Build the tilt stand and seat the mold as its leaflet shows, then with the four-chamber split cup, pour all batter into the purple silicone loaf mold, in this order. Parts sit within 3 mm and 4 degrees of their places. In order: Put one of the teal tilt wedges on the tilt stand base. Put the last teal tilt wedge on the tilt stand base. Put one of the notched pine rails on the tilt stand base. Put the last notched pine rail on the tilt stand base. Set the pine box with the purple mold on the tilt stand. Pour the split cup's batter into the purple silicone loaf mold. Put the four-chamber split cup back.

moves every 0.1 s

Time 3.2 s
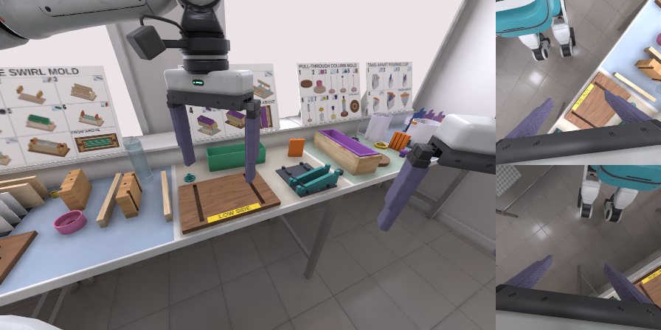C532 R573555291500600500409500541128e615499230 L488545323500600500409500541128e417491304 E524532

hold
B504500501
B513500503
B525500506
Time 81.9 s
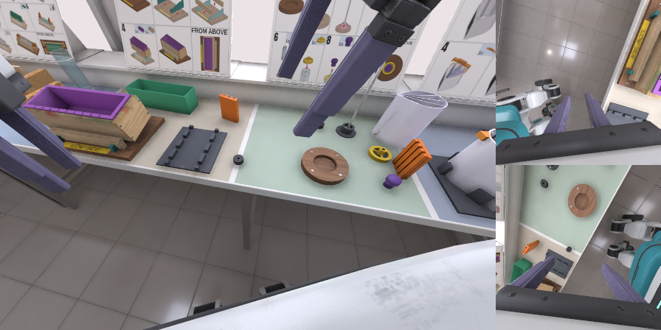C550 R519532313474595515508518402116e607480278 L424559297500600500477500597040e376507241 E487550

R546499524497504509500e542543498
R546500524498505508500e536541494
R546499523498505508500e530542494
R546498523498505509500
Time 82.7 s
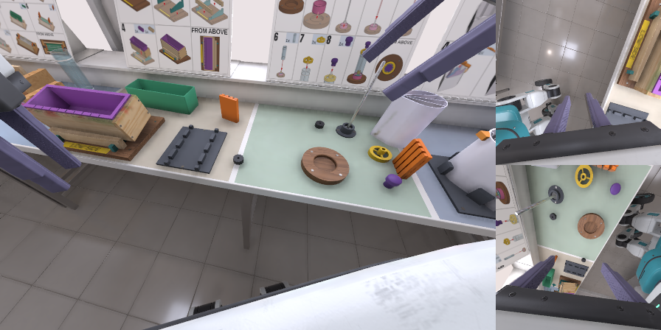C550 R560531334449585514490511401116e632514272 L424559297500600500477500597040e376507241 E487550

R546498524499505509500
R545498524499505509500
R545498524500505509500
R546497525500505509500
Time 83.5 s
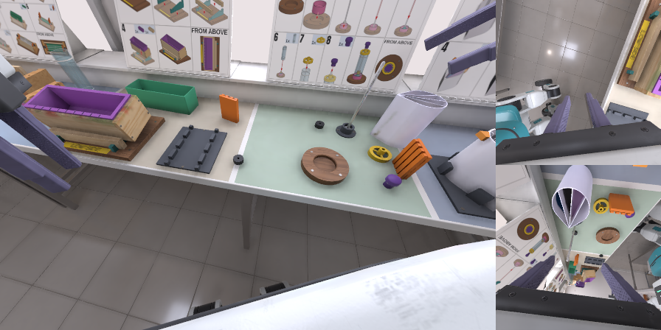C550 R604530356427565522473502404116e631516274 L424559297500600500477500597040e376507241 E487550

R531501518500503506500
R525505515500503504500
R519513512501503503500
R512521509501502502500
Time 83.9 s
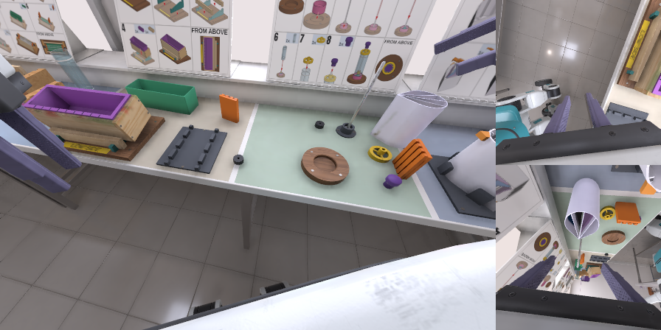C550 R614533361424560525470500405116e625514284 L424559297500600500477500597040e376507241 E487550

R506527505500501501500
R501530502
R500529501
R500526501
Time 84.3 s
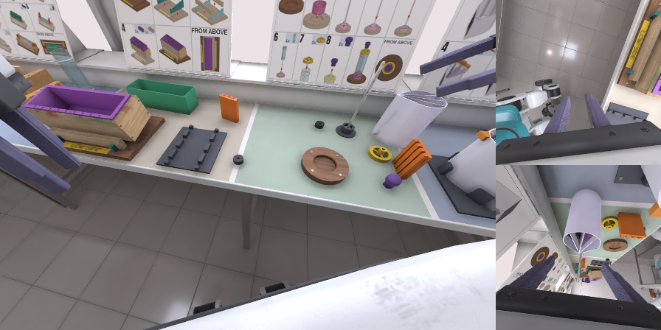C550 R615547362423559525469500405116e627520283 L424559297500600500477500597040e376507241 E487550

R500521500
R500514500
R500507500
R500503500
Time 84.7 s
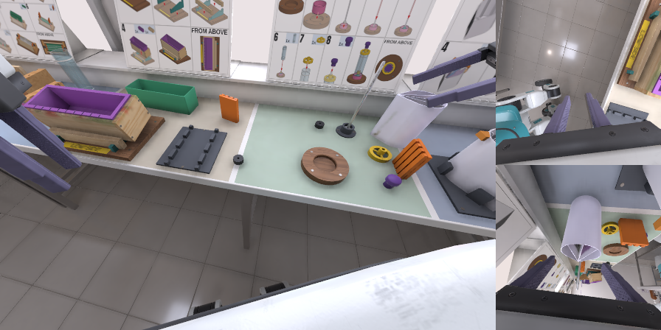C550 R615553362423559525469500405116e629522281 L424559297500600500477500597040e376507241 E487550

hold
hold
R500501500
R500504500
R500507500
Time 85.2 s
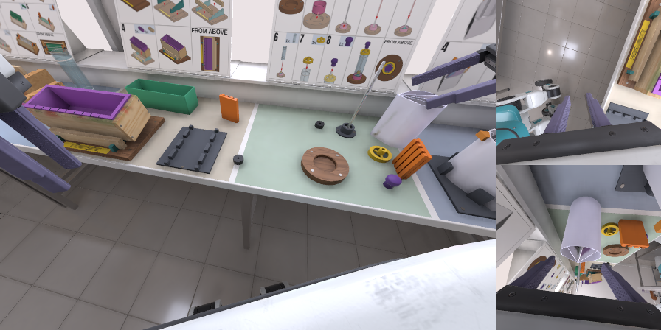C550 R615554362423559525469500405116e629523280 L424559297500600500477500597040e376507241 E487550

R500510500
R500513500
R500517500
R500520500
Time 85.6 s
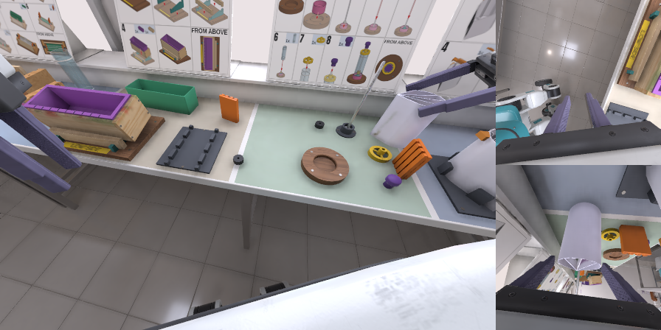C550 R615561362423559525469500405116e630525280 L424559297500600500477500597040e376507241 E487550

R501523500
R501524500
R501524500
R500520500
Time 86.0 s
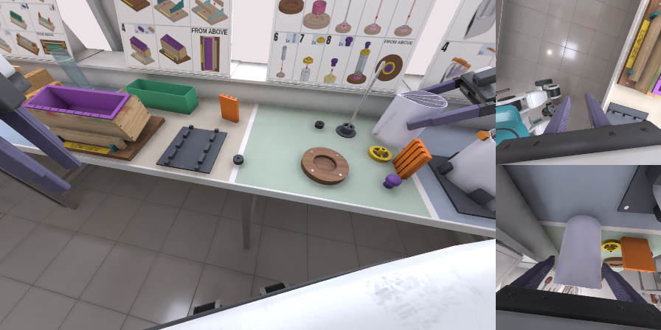C550 R615570362423559525469500405116e630528279 L424559297500600500477500597040e376507241 E487550

R500515500
R500509500
R500505500
hold
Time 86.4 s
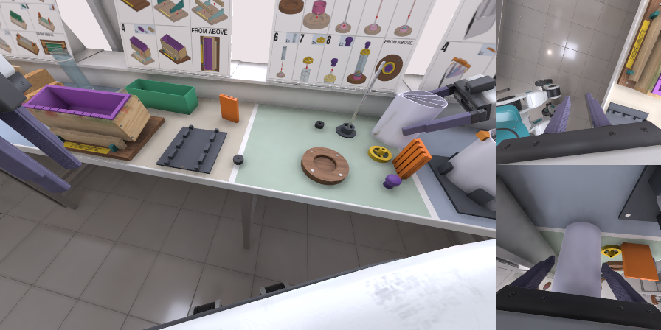C550 R615575362423559525469500405116e630529279 L424559297500600500477500597040e376507241 E487550

hold
hold
R500500500500500501460
R500500500500500501460
R500500500500500500460
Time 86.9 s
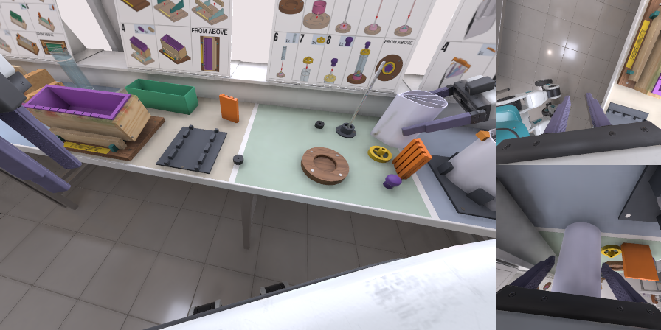C550 R615575362423558525469500405106e630529280 L424559297500600500477500597040e376507241 E487550

hold
R500500500500500500460
R500500501500500500490
R500500501500500500490
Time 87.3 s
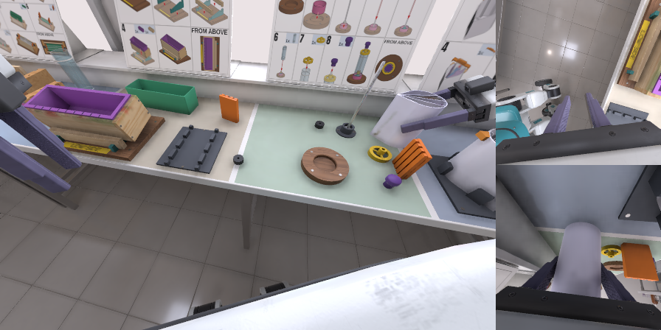C550 R615575362423559525469500405090e630529280 L424559297500600500477500597040e376507241 E487550

R500500500500500500490
hold
hold
hold
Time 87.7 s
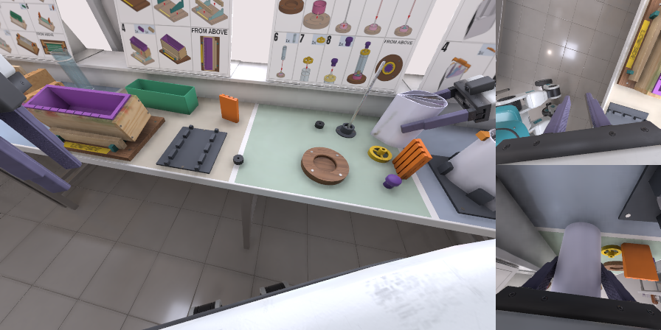C550 R615575362423559525469500405090e630529280 L424559297500600500477500597040e376507241 E487550

hold
hold
hold
hold
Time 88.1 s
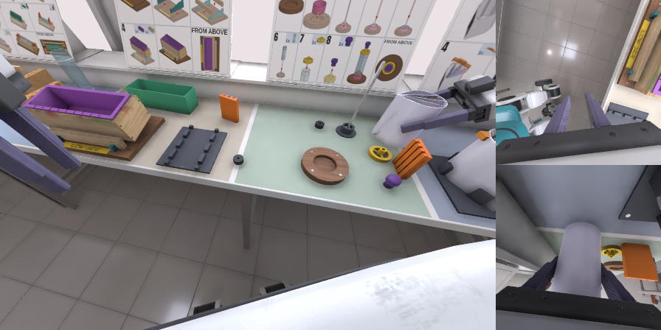C550 R615575362423559525469500405090e630529280 L424559297500600500477500597040e376507241 E487550

hold
R500497500
R500494500
R500487500
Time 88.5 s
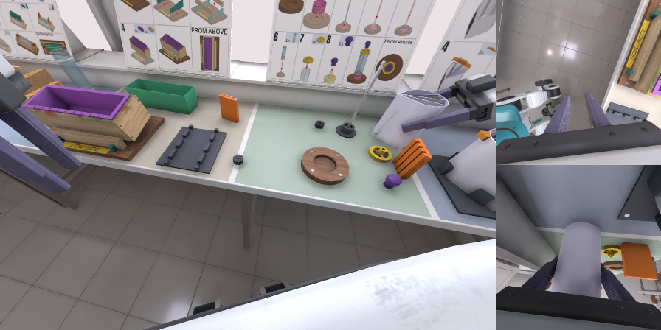C550 R615574362423559525469499405090e630529279 L424559297500600500477500597040e376507241 E487550

R499480500
R499474500e499489498
R499471499
R495468497
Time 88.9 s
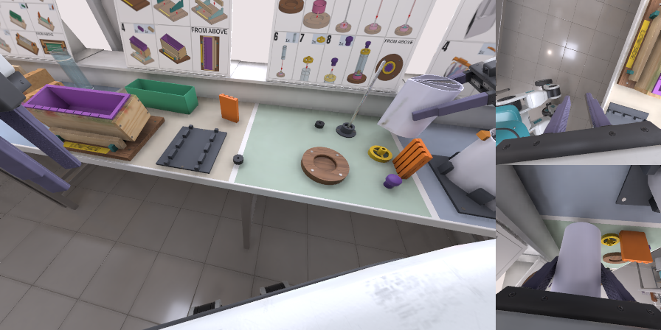C550 R615563361423559525469500405090e630525279 L424559297500600500477500597040e376507241 E487550

R491468494
R487468489
R483470485
R478474482
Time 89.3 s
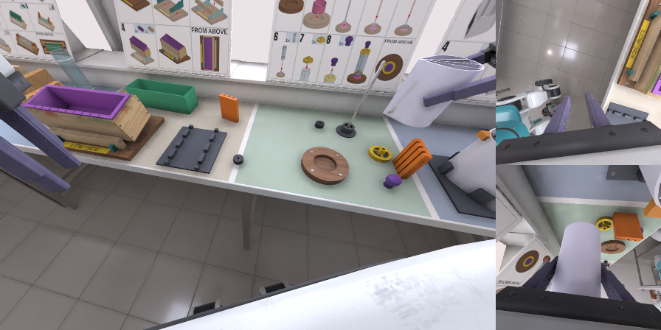C550 R608550356423559525469500405090e634525272 L424559297500600500477500597040e376507241 E487550

R473479479
R469484475
R466487471
R464488470
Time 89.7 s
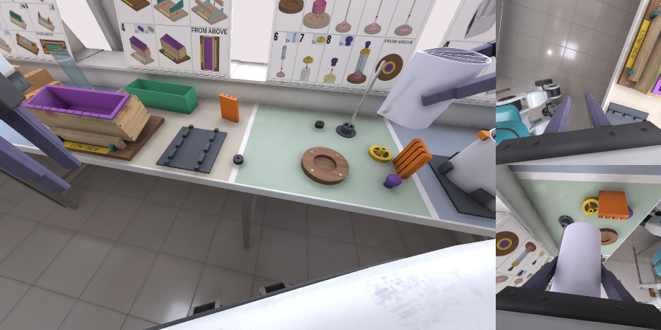C550 R594544345424559526468500405090e638533261 L424559297500600500477500597040e376507241 E487550

R463489470500498501500
R463490470
R463491469
R463490469
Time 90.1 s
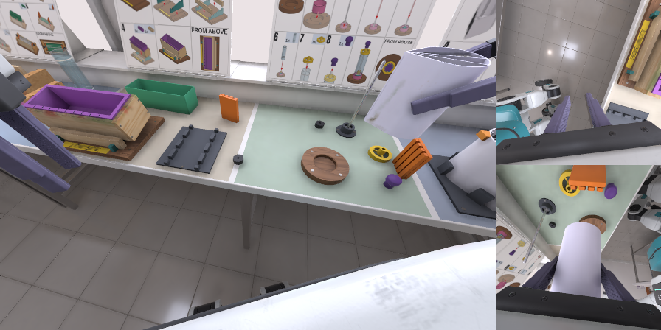C550 R578540332423559525469500405090e639540253 L424559297500600500477500597040e376507241 E487550

R463490470e500512491
R464490470e499511495
R464490470e499507497
R466491471
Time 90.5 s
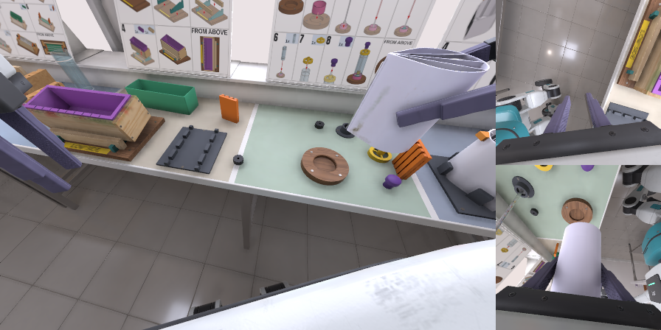C550 R562537318423559525469500405090e638545250 L424559297500600500477500597040e376507241 E487550

R468492474
R473492478500498500500
R477493481
R482494485
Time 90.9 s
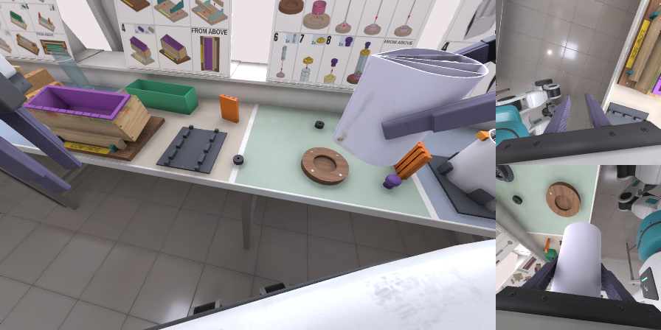C550 R550534309423559524471500404090e639544250 L424559297500600500477500597040e376507241 E487550

R487495489
R492497493
R495497496
hold
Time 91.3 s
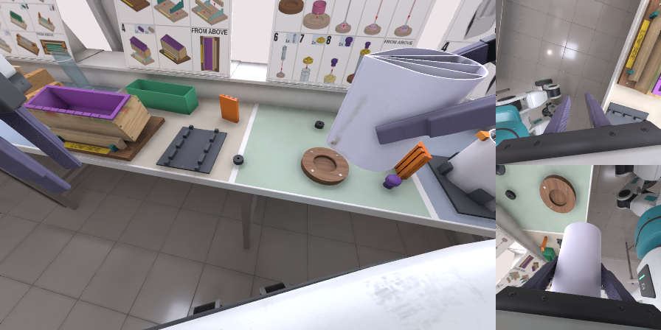C550 R547533307423559524471500404090e639543251 L424559297500600500477500597040e376507241 E487550

hold
R500499500
hold
hold
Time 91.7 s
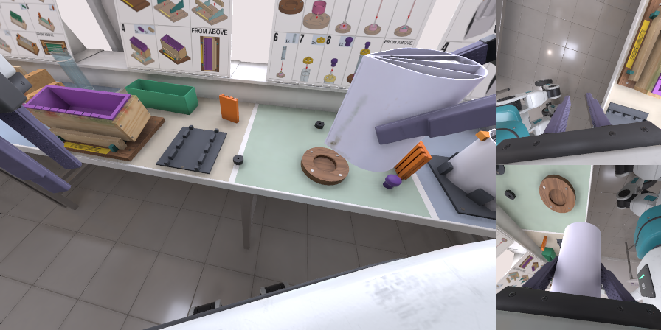C550 R547533306423559523471500404090e639543251 L424559297500600500477500597040e376507241 E487550

hold
B500500504
B500500513
B500500523
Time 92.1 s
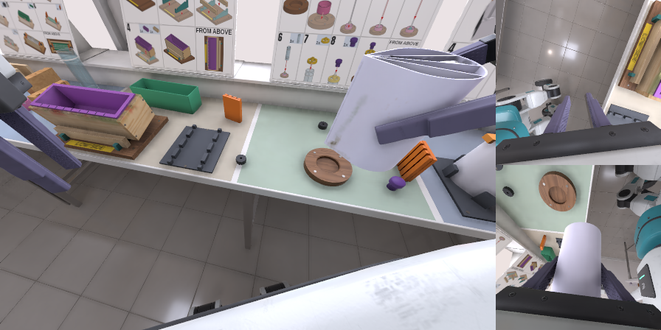C550 R547533307423559524471500404090e639543249 L424559297500600500477500597040e376507242 E487550

L499500499 B500500533
B500500542
R499498500 B500500550
B500500558
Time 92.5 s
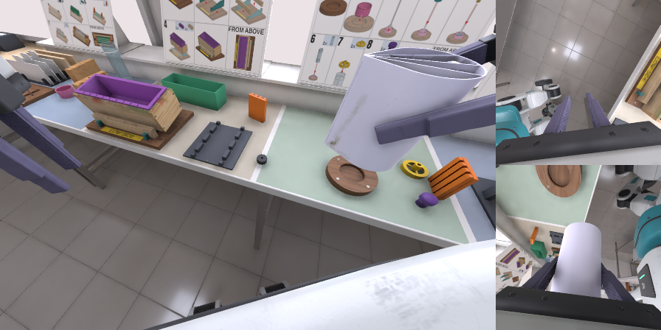C550 R547533306423559523471500404090e639543248 L423559297500600500477500597040e377507243 E487550

B500500565
L499500499 B500500570
R500499500 B500500574
B500500577
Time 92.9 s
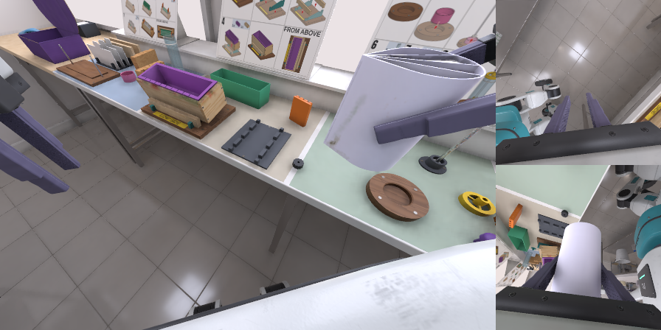C550 R547533307423559523471500404090e640543247 L423559297500600500477500597040e377507244 E487550

B500500578
B500500578
B500500577
B500500574
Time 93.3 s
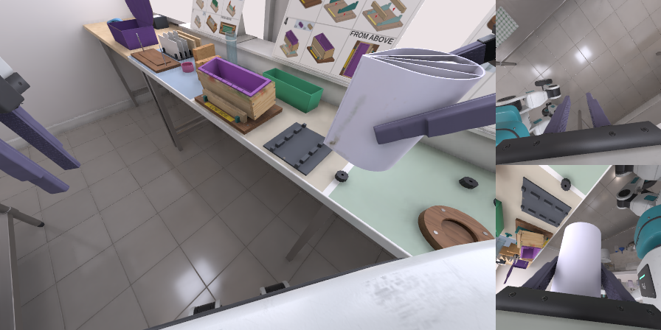C550 R547533307423559523471500404090e640543247 L423559297500600500477500597040e377507244 E487550

B500500570
B500500565
L500500500 B500500559
B500500551
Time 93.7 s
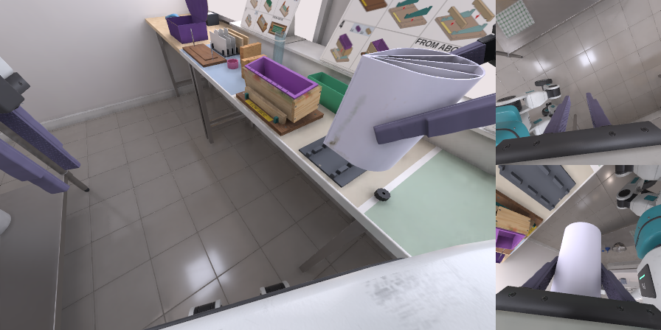C550 R547533307423559523471500404090e639543251 L423559297500600500477500597040e376507240 E487550

B500500542
B500500533
R501498499 L501500500 B500500524
B500500513
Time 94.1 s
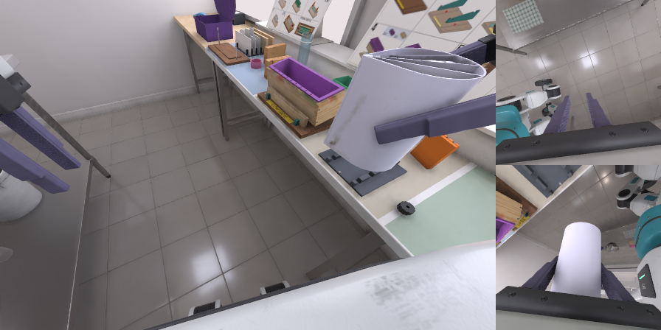C550 R547533306423559524471500404090e639543250 L424559297500600500477500597040e376507241 E487550

L501500501 B501500504
B507500500
R501499500 B516500500
B526500500
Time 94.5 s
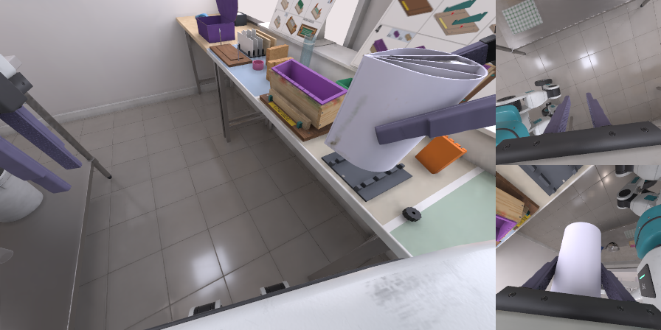C550 R547533306423559524471500404090e639543249 L424559297500600500477500597040e376507240 E487550

B535500500
B543500501
B549500501
B555500500
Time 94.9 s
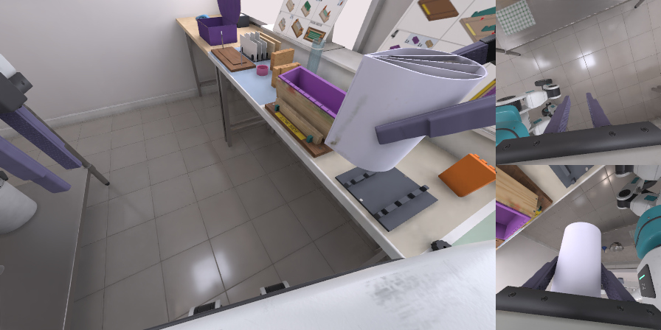C550 R547533306423559524471500404090e639543248 L424559297500600500477500597040e377507238 E487550

B560500500
B564500501
B567500501
B568500500
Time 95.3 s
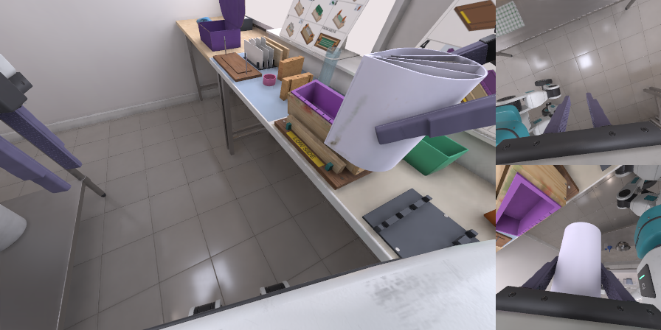C550 R547533306423559524471500404090e640543247 L424559297500600500477500597040e377507237 E487550

B567500500
B566500501
B563500501
B559500500
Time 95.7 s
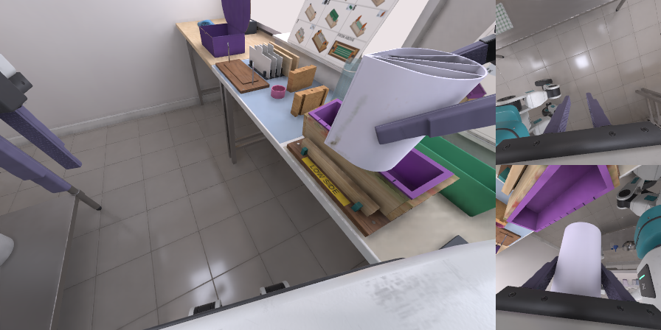C550 R547533306423559524471500404090e639543250 L424559297500600500477500597040e376507241 E487550

B554500500
B547500501
B540500501
B532500500
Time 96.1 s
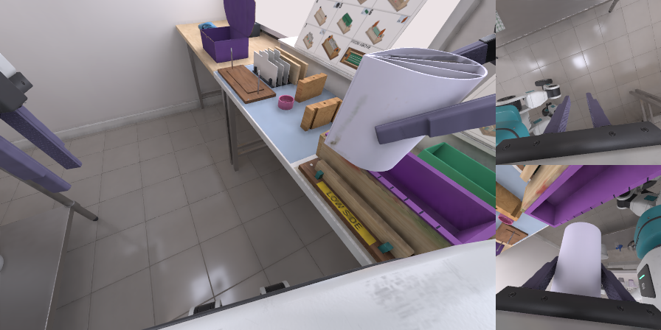C550 R547533306423559523471500404090e639543249 L424559297500600500477500597040e377507239 E487550

B523500500
B513500500
B505500499
B500500492
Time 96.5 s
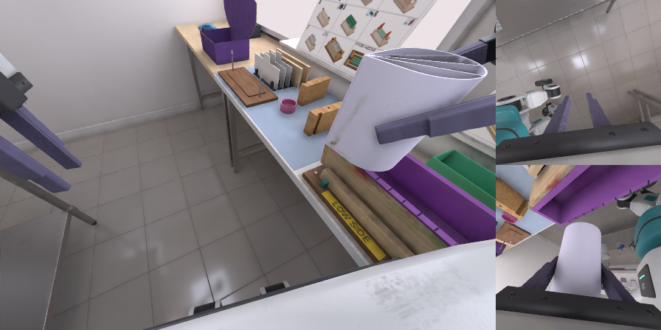C550 R547533306423559523471500404090e639543251 L424559297500600500477500597040e376507241 E487550

B499500479
B500500465
R501499500 B501500453
B501500443
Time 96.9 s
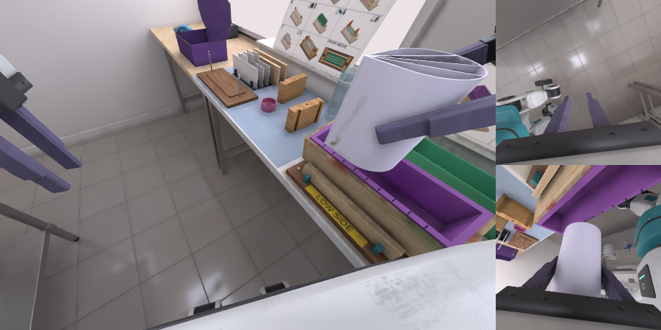C550 R547533306423559524471500404090e639543250 L424559297500600500477500597040e376507241 E487550

R501498499 L501500500 B501500435
R501498499 B500500430
B500500428
B500500428
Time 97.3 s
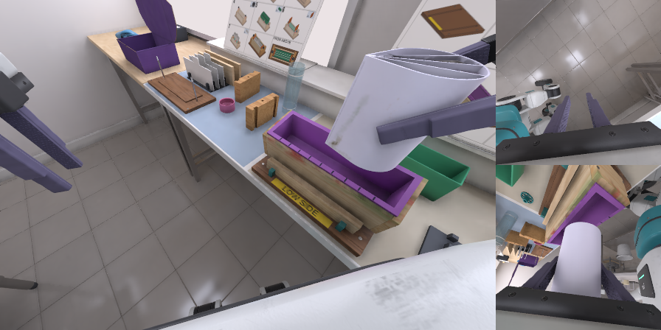C550 R547533306423559524471500404090e639543250 L424559297500600500477500597040e376507241 E487550

B500500431
B500500437
B500500446
L499500500 B500500456
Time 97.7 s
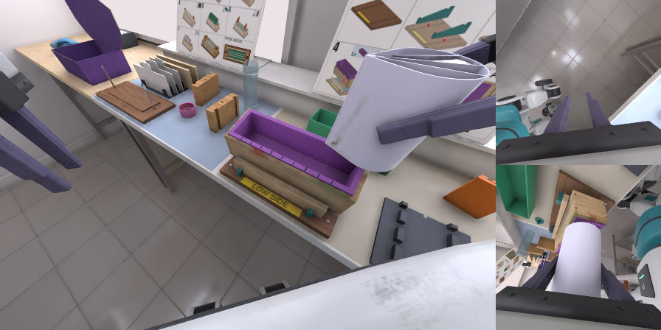C550 R547533306423559524471500404090e638543253 L424559297500600500477500597040e376507239 E487550

B500500468
B500500482
R499499500 L499500499
hold
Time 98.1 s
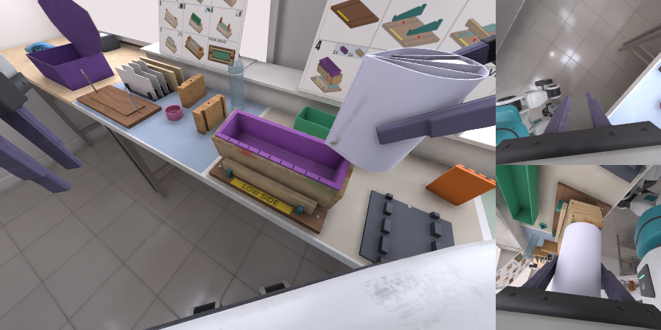C550 R547533306423559524471500404090e639543250 L424559297500600500477500597040e376507241 E487550

hold
hold
hold
hold
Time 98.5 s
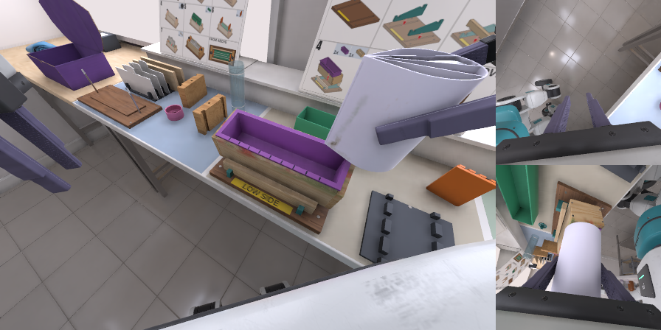C550 R547533306423559523471500404090e639543250 L424559297500600500477500597040e376507241 E487550

hold
hold
hold
hold
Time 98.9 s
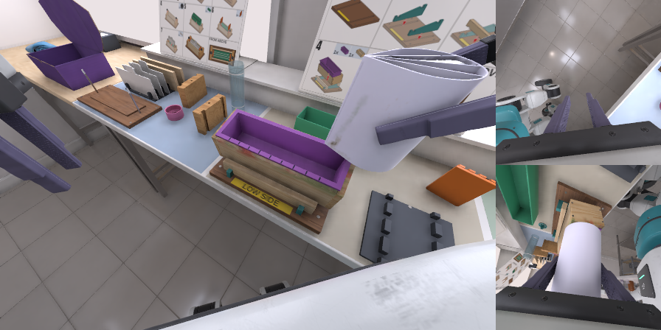C550 R547533306423559524471500404090e639543250 L424559297500600500477500597040e376507241 E487550

hold
hold
hold
hold
